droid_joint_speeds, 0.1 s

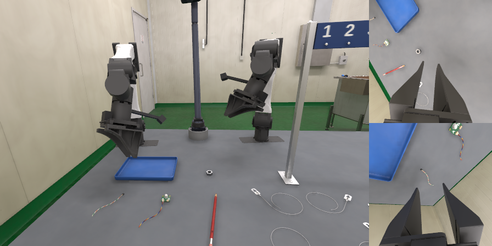R joints 11 -3 111 47 99 59, 397 -227 117, 45 -8 -89, 70 66 29, 43. L joints 27 -13 108 67 68 67, 245 93 187, 8 -46 -89, -57 70 -42, 24. Camera 900 -64 369, -95 0 -31, 1 100 -3

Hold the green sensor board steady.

[0.23, 0.17, -0.10, -0.12, 0.10, -0.50, 0.43, 0.08, 0.44, -0.22, -0.23, -0.36, 0.31, 0.72]
